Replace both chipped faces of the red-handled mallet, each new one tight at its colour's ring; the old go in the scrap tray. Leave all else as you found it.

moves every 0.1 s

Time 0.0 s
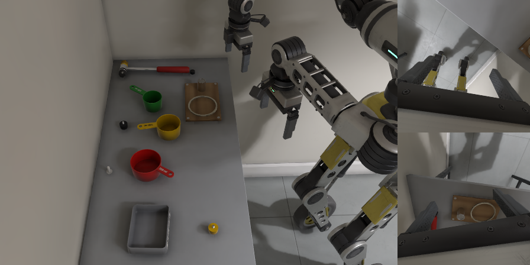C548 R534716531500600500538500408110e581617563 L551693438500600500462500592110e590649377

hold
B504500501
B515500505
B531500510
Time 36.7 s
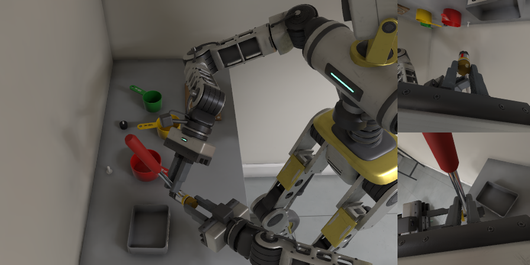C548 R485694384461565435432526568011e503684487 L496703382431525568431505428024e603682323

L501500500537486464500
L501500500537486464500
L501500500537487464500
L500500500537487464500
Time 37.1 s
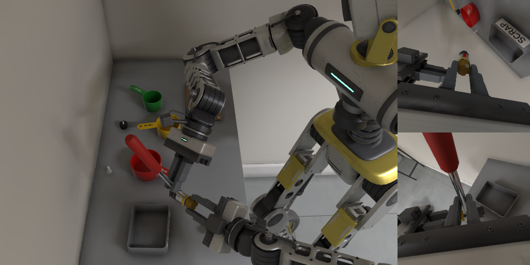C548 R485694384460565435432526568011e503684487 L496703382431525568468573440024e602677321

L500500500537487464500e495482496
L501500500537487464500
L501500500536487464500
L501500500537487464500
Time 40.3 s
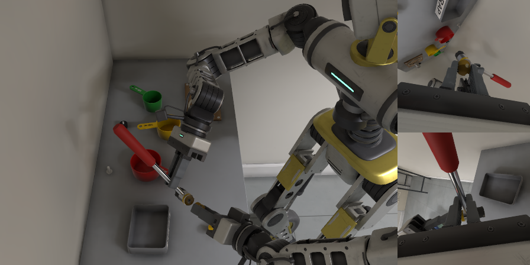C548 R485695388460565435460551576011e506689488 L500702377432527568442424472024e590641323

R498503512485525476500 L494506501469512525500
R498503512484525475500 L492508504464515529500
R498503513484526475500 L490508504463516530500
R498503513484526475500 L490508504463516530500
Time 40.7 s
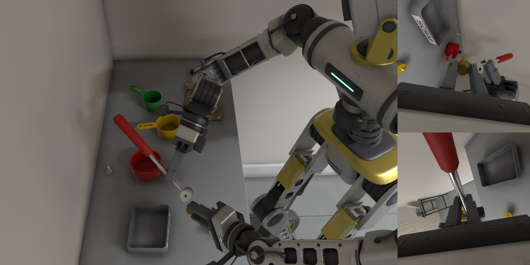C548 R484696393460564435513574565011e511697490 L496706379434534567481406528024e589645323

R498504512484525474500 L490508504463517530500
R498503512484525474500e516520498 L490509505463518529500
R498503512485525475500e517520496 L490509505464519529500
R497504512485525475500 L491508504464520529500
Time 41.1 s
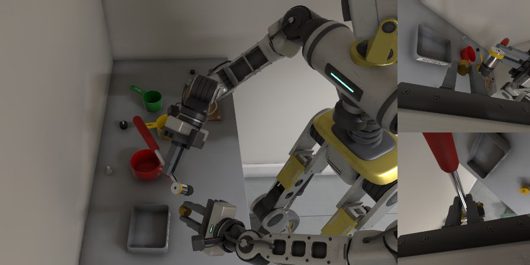C548 R483698399460564435562571532011e518706490 L492710381435540565533438572024e586649324

R498503512484526475500 L490508504464521529500
R498503512484526475500 L490508505465522528500
R498503512484525474500 L490509505465522528500
R498503512484525474500 L491509504465523528500
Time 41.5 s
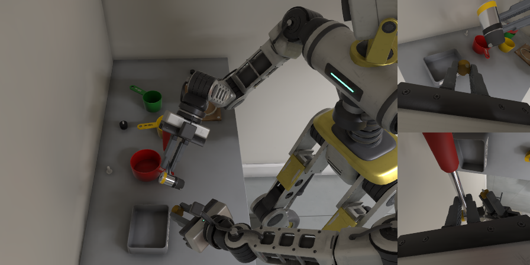C548 R482699404460564435589543487011e526713487 L488714383437547562571502570024e582652327

R498503513484525475500 L491508504465524527500
R498503513484525475500e522513485 L490508504466524527500
R498503512484525475500 L490508505466525527500
R498503511485524476500 L491509504466526526500
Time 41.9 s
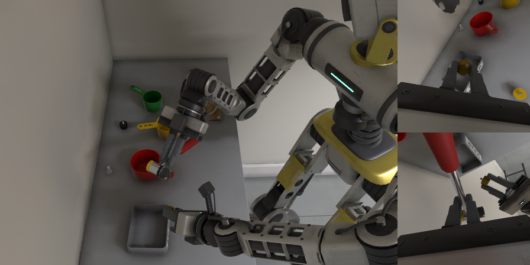C548 R481701410459564435585501447011e536719482 L483717385440553560577560524024e577654330

R498503511486522478500 L491508504467527526500
R498502508490516483500 L490508504467528526500
R499501505493510489500 L490509504467529525500
R500500502497505495500 L491508505468529525500
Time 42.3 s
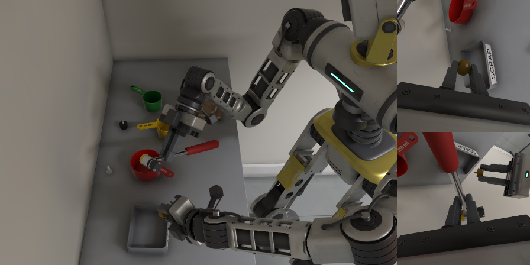C548 R480702413459564435569474432011e541721477 L479721387443560557544580459024e573657334

L491508504469530525500
L491508504469531524500
L490508504469531524500
L490508505469532524500
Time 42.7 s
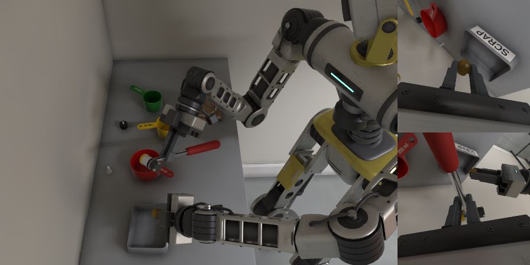C548 R480702413459564435568474432011e541721476 L475725389446565554487556418024e569661338

R500499500499500500500 L490508504470533523500
L491508503471532522500
L492508503474530520500
L494505503481523515500
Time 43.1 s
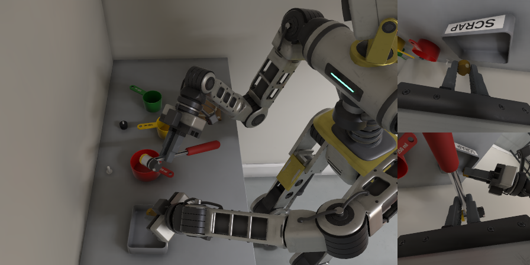C548 R480702413459564435568474432011e542721476 L471728390449570550437510423024e565666343

L496503502488515510500
L498501501494508505500
hold
hold
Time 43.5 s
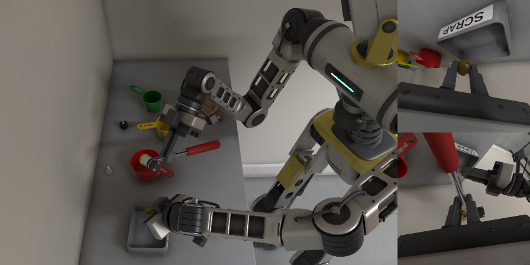C548 R480702413459564435568474432011e542721476 L470729391450570550429500429024e564667345

L498506503
L495513507
L492522510
L491528509
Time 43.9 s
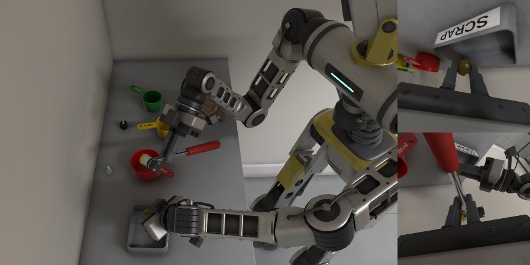C548 R480702413459564435568474432011e542721476 L468736394450571550429501429024e562672350

L493526507
L495519504
L498511502
L499505501499500500510
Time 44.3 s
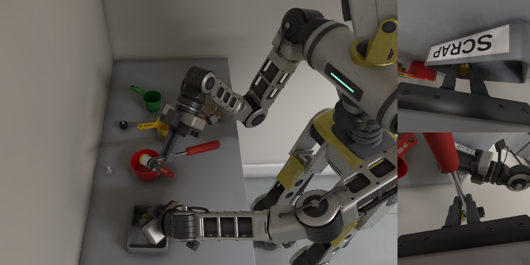C548 R480702413459564435568474432011e542721476 L466743395450570550430500429024e560678357

L499501500499500500503
L500500501500500500504
hold
hold
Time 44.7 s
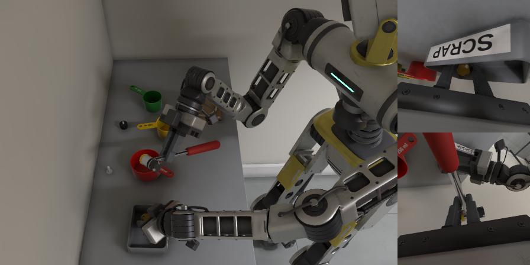C548 R480702413459564435568474432011e542721476 L466743396450571550429500429036e560678358

hold
L501499499
L502494498
L503488496
L506476494
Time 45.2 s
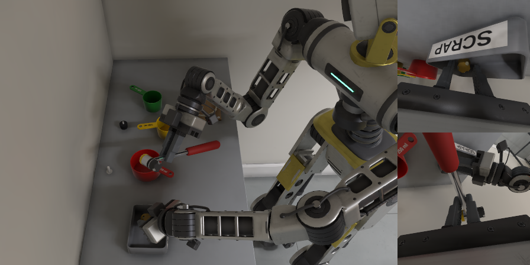C548 R480702413459564435568474432011e542721476 L467741395450571550430500429036e561676355

L510467492499502502503
L514462489496508509500
L519464488493515516505
L525468487488522525500
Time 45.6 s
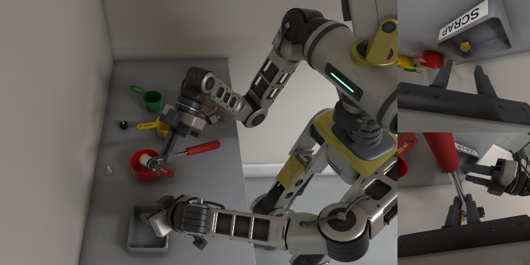C548 R480702413459564435568474432011e542721476 L473725390447567552423486438044e568667341

R501499499 L529473486485527532505
R506501495 L531476485482529536500
R512505489 L531476485481527538505
R522510479 L532475485480525540500
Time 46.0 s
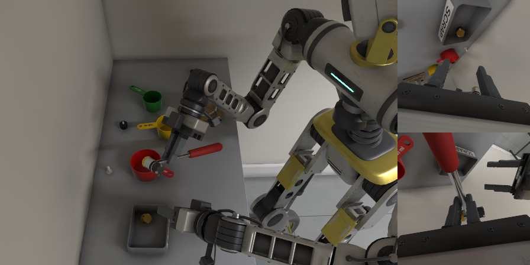C548 R482703410459564435568474432011e543722476 L486714384438551560427434480054e587673327

R531514470 L532476485479523540504
R535515467 L531477485479519540500
R533515468 L528478486480516538500e540520496
R525511476 L521484490484511529500
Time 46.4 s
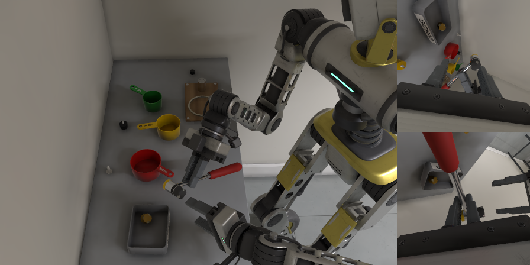C548 R496710397459564435568474432011e554725471 L499704377432531566477405522058e606683322

R517507485 L513490494489507518500
R508504493e501501501 L506495498495504509500
L502498499499501503503
hold
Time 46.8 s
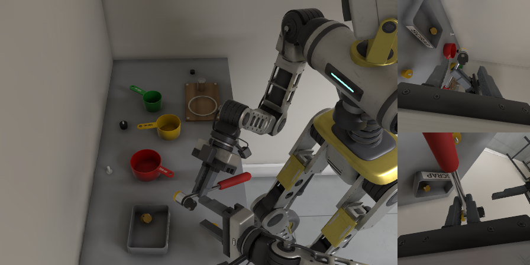C548 R501712392459564435568474432011e556725471 L503701375431526568496405532061e611686322

hold
hold
hold
L496502504500501500490
L491504509500501500479
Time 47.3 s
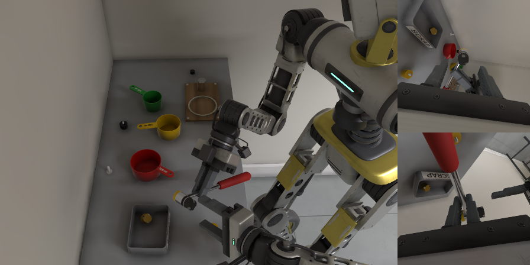C548 R501712392459564435568474432011e556725471 L502701376431526568496405532051e610686323

R500499500 L486506513
L485506515
L488505512
L493503508
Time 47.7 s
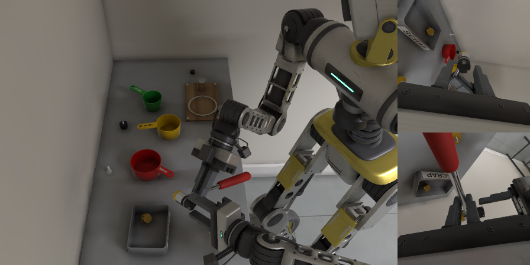C548 R500712392459564435568474432011e556725471 L496703381432526568496405532040e604688325

L497501503
L499500501
hold
L500500500500500500493
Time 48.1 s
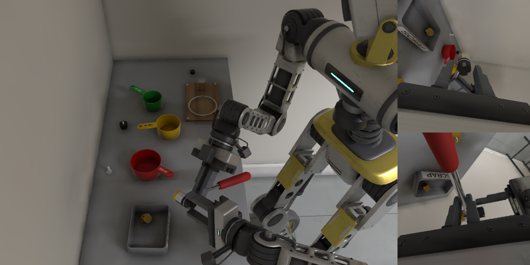C548 R501712392459564435568474432011e556725471 L495704382432526568496405532040e603688326

hold
L500500500500500500467
hold
hold
hold
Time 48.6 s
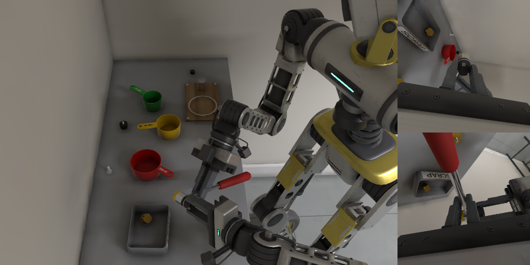C548 R501712392459564435568474432011e556725471 L495704382432526568496405532024e603688326

L500500500502499497500
L500500500515494484500
L500500500530489471500
L501500500537486464500e498486494
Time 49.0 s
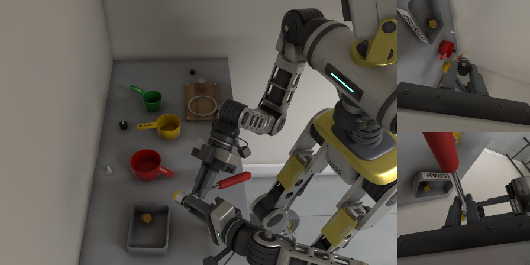C548 R501712392460564435568474432011e556725471 L495704382432526568473404509024e602687325

L501500500538486463500
L500500500537486463500
L500500500537486463500
L500500500537485463500
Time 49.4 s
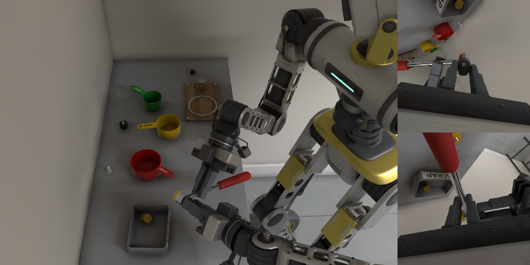C548 R501712392459564435569474432011e556725471 L495704382432526569431444453024e601680323

L500501500537485463500e496483495
L500501500537486463500
L500501500537486463500
L501501500536485463500
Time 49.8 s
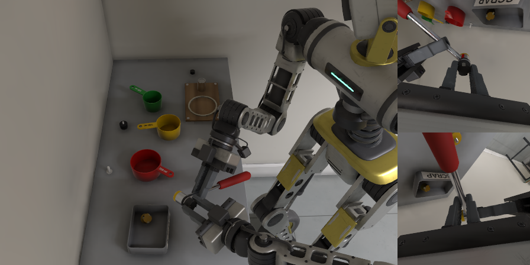C548 R501712392460564435569474432011e556725471 L495704382432525569434520428024e599674321

L501500500536485463500
L500500501536486463500
R499499500500501501500 L500501501537486463500
L501501501537486463500
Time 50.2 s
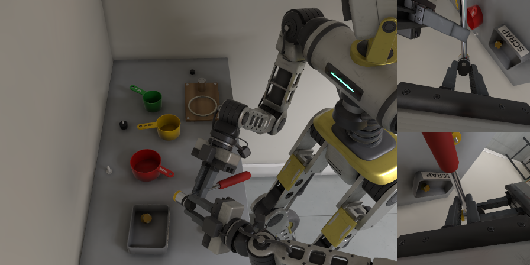C548 R501712392460564434569474432011e556725471 L495704382432525569478583448024e598669320

R500499500 L501501501536486463500
L501500501536486463500e494483499
L501500501536486463500
L500500501537487463500
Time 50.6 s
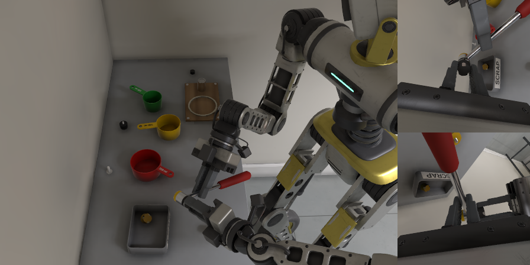C548 R501712392459564434569474432011e556725471 L496704382431525568536593501024e596664320

L500500501537487463500
L501500500536487463500
L501500500536487463500
L501500501537487463500
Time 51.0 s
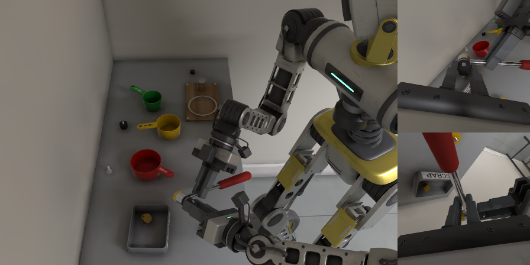C548 R501712392459564435568474432011e556725471 L496704382431526568571546554024e594658320

L500500501537487463500e490481503
L501500501537487463500
L501499500537487463500
L501500500537487463500
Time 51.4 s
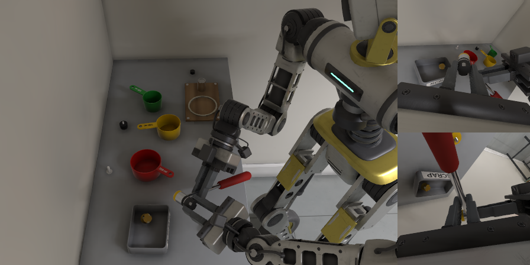C548 R501712392459564435568474431011e556725471 L496704382431526568560469573024e590652322

L500500500537487463500
L500500500537487463500e495493503
L500499500537487464500
L501500499538486464500e500500500
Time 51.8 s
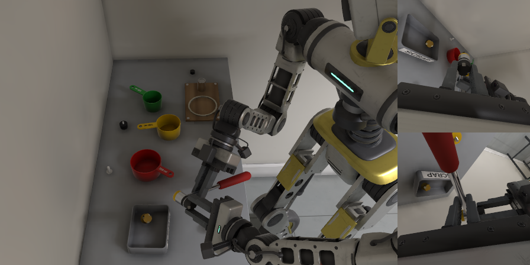C548 R501712392459564435568475431011e556725471 L496704382432526568512412546024e588648323

L500500500538486463500e500500500
L500500500538486463500
L500500500537486463500
L500500500537486463500
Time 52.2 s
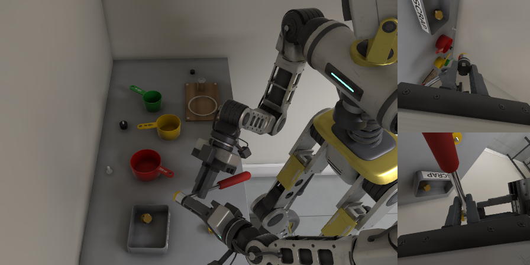C548 R501712392459564435568475432011e556725471 L496704382432526568456411490024e586645324

L500500500535487466500
L500500500522492479500
hold
L500500500501499499500
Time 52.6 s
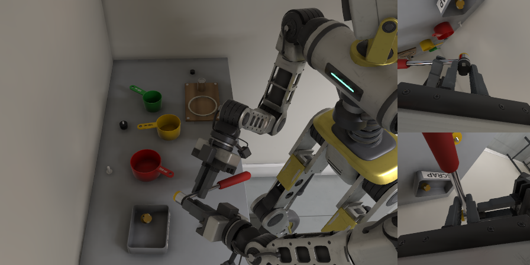C548 R501712392459564435568475432011e556725471 L496704382432526569434438458024e584642326

hold
hold
L500500500500500500513
hold
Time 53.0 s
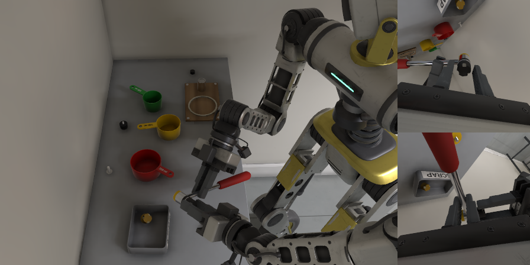C548 R501712392459564435568474432011e556725471 L496704382432526569433439457037e584642326

L500500500
hold
L500500500497501503500
L500500500485506515500
L501500500471511529500
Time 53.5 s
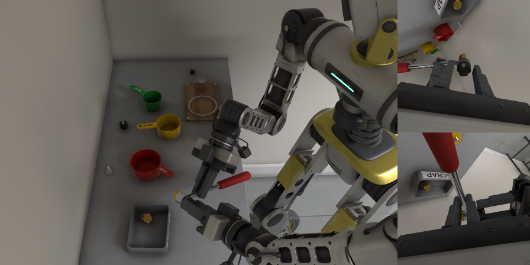C548 R501712392459564435568474432011e556725471 L496704382432526569439429466037e585643325

L501499500464513536500
L500500500463514536500
L500500500463514536500
L500500500464514537500
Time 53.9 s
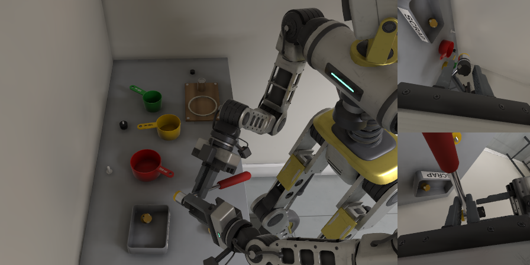C548 R501712392459564435568474432011e556725471 L496704382432526568486404523037e589649322

L500500500464514536500
L500500500463514536500
L500499500463514536500
L500500500464514536500
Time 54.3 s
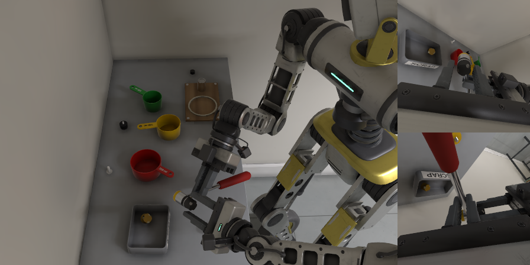C548 R501712392459564435568474432011e556725471 L496704382432526568542438566037e592655321

L500500500464514536500
L500500500463514537500e506509498
L501500500463514537500
L500500501464514536500
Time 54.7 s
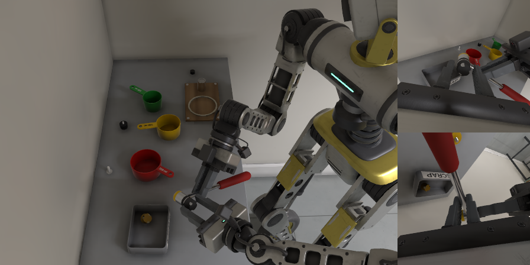C548 R501712392459564435568474432011e556725471 L496704382432526568572511568037e595660320

L500500500464514536500
L500500500463514536500
L500500500463513536500
L500499500464514536500
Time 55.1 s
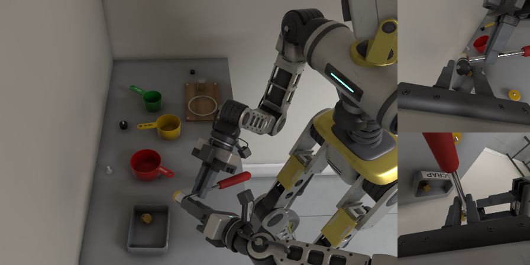C548 R501712392459564435568474432011e556725471 L496704382432526568558577528037e597666320

L501500500464514536500
L500500500464514536500
L500500500464514536500
L500500500463514537500
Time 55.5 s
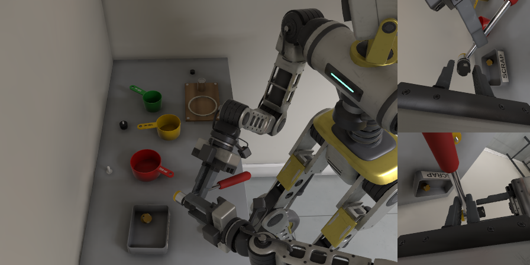C548 R501712392459564435568474432011e556725471 L496704382432526569508595471037e599671320

L500500500463514537500
L501500500464514536500
L500500500464514536500
L500500501464514536500
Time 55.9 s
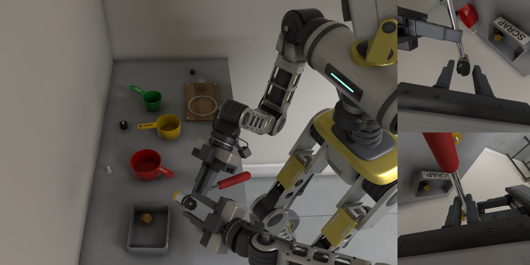C548 R501712392459564435568474432011e556725471 L496704382432526568452555432037e601678322

L500500501464514536500
L500500501464514537500e503511504
L500500500463514537500
L500500500466513534500
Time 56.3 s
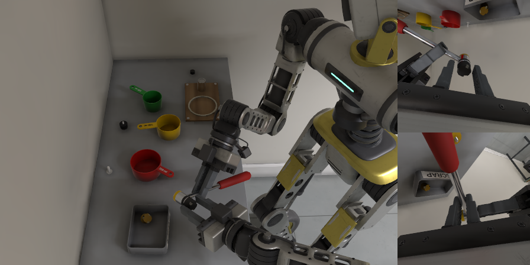C548 R501712392459564435568474432011e556725471 L496704382432526568427480435037e602683323

L501500500479508521500
hold
L500499500499500501500
L500500500500500500463
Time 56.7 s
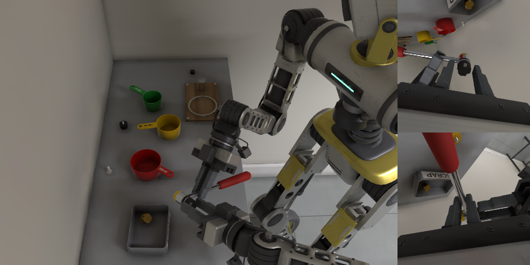C548 R501712392459564435568474432011e556725471 L496704382432526568429455446037e603685324

L500500500
hold
hold
L500500500503499497500
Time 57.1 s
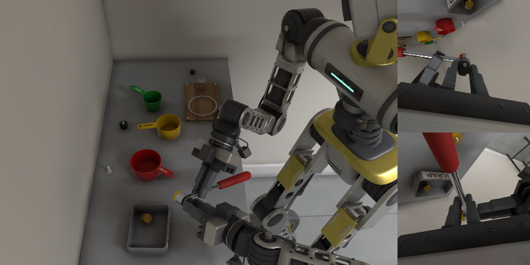C548 R501712392459564435568474432011e556725471 L496704382432526568429455446024e602685324

L500500500516494484500
L500500500529489471500
L500500500535487465500
L500500500536486464500
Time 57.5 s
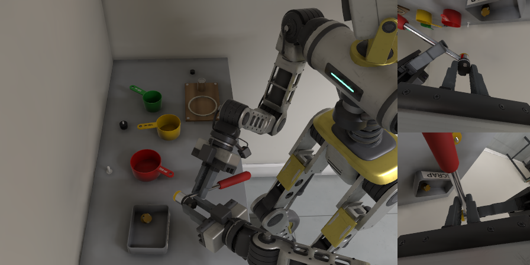C548 R501712392459564435568474432011e556725471 L496704382432526569430505429024e602682323

L501500500537486463500
L501500500537486463500
L500500501536486463500
L500500501536486464500
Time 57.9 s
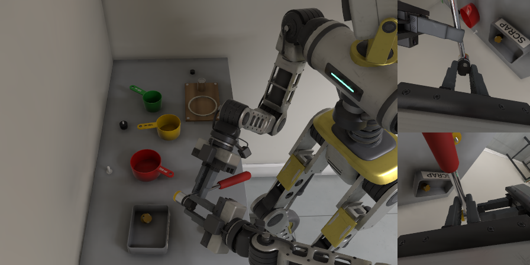C548 R501712392459564435568474432011e556725471 L496704382432526568468573440024e600676321

L500501500537486464500e495484497
L501501500537486463500
L500500500536487463500
L500500501536487464500
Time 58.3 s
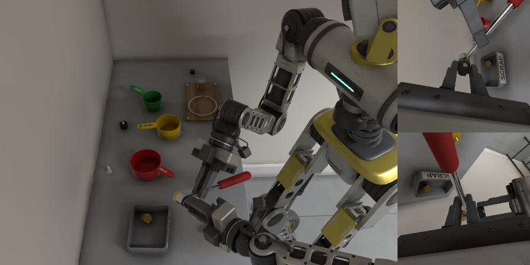C548 R501712392459564435568474432011e556725471 L496704382432526568525596489024e598670320

L500500500536486464500
L501500500536486463500
L500500501537487463500
L500500501537487464500
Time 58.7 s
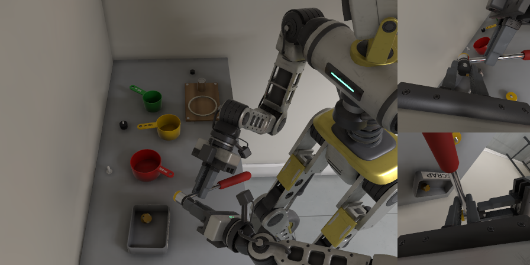C548 R501712392459564435568474432011e556725471 L496704382432526568567559545024e596664320

L500500500536486464500
L501500500536486464500
L500500501537487464500
L500500501537487463500
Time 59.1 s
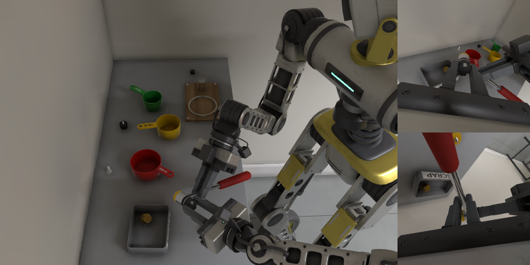C548 R501712392459564435568474432011e556725471 L496704382431526568567486573024e594659320

L500500500537487463500
L501500500536486464500
L501500500536486464500
L500500501537487464500
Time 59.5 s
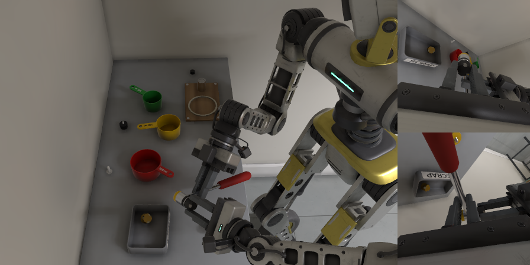C548 R501712392459564435568474432011e556725471 L496704382431526568525421556024e592653321

L500500501537487464500
L500500500537486464500
L500500500537486464500
L500500500536487464500
